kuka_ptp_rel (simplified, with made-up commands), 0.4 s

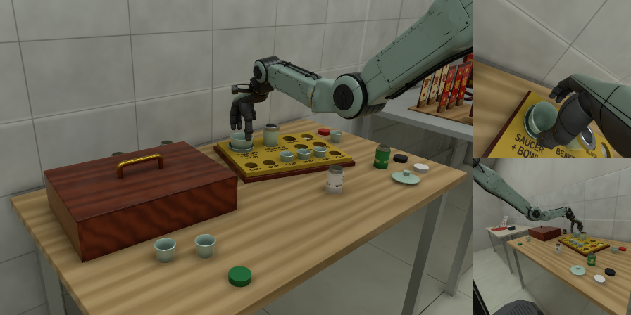R joints 11 40 55 -8 -58 14, 828 -151 93, 2 0 -100, 92 -39 2, 84, tips 19 4 149, 31 108 150, 8 107 150, -14 48 79. Torso joints 697. Base. Camera -96 771 555, 66 -64 -40, -69 -72 3

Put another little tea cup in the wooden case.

PTP_REL {A1 -0.95, A2 -1.79, A3 6.51, A4 -0.31, A5 -4.78, A6 0.33}
GRIP(76.7)
SET_thumb({thumb_x -0.1, thumb_y 5.9, thumb_z 0.0})
SET_index({index_x 0.1, index_y -3.8, index_z 0.0})
SET_middle({middle_x 0.1, middle_y -5.0, middle_z 0.0})
